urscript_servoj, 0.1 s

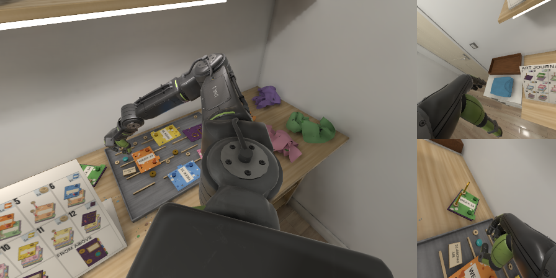R joints 95 74 -123 92 65 -28 38, 501 -456 68, 0 0 -100, 100 -4 0, 11, tips 18 29 106, 18 65 107, 7 44 74, -10 40 66, -21 39 59. L joints 126 43 -82 87 89 -98 44, 497 221 524, 0 0 -100, -100 0 0, 96, tips 15 12 123, 21 -106 124, 4 -106 125, -13 -107 122, -28 -104 102. Torso joints 449. Base. Head -75 45. Camera 44 -80 621, 18 -69 -70, -97 -26 0
servoj([1.6498, 1.2985, -2.1482, 1.5999, 1.1386, -0.4864, 0.6619]) # right
rq_move(226) # right
set_thumb([0.018, 0.029, 0.106]) # right
set_index([0.018, 0.065, 0.107]) # right
set_middle([0.007, 0.044, 0.074]) # right
set_ring([-0.010, 0.040, 0.066]) # right
set_little([-0.021, 0.039, 0.059]) # right
servoj([2.2050, 0.7583, -1.4270, 1.5204, 1.5561, -1.7060, 0.7618]) # left
rq_move(0) # left
set_thumb([0.015, 0.012, 0.123]) # left
set_index([0.021, -0.106, 0.124]) # left
set_middle([0.004, -0.106, 0.125]) # left
set_ring([-0.013, -0.107, 0.122]) # left
set_little([-0.028, -0.104, 0.102]) # left
set_torso([0.449])
set_base([0.000, 0.000, 0.0000])
set_head([-1.3092, 0.7794])

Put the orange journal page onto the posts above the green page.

servoj([1.6059, 1.4430, -2.1269, 1.7420, 0.9321, -0.5207, 0.8436]) # right
set_thumb([0.017, 0.029, 0.107]) # right
set_ring([-0.010, 0.040, 0.065]) # right
set_base([0.000, 0.000, -0.0002])
